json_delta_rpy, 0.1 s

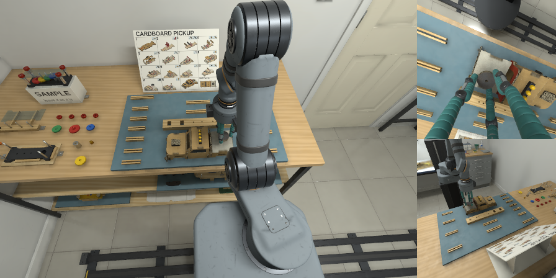R 462 74 102, 1 0 -100, -90 44 -1, 45. Base. Camera 9 165 775, 54 -3 -84, -6 -100 0

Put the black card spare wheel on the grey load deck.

{"arm": {"position": {"x": -1.5, "y": 1.3, "z": -3.0}, "grip": 0.32}}
